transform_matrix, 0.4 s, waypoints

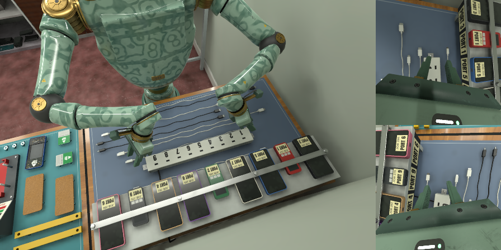R 473 -174 140, 23 -46 -86, -94 -33 -7, 41. L 469 305 136, 23 53 -82, 96 -23 13, 36. Base. Camera 755 -42 832, -45 13 -88, 29 96 -1
right matrix: 0.249 -0.941 0.227 0.473 -0.827 -0.329 -0.455 -0.174 0.503 -0.074 -0.861 0.140; gripper: 0.041
left matrix: 0.125 0.964 0.235 0.469 0.816 -0.235 0.529 0.305 0.565 0.125 -0.816 0.136; gripper: 0.036
base: 0.000 0.000 0.000

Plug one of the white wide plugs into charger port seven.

right matrix: 0.499 -0.756 0.424 0.531 -0.577 -0.655 -0.488 -0.187 0.646 -0.001 -0.763 0.062
left matrix: 0.451 0.812 0.370 0.523 0.615 -0.583 0.531 0.338 0.647 -0.012 -0.763 0.058
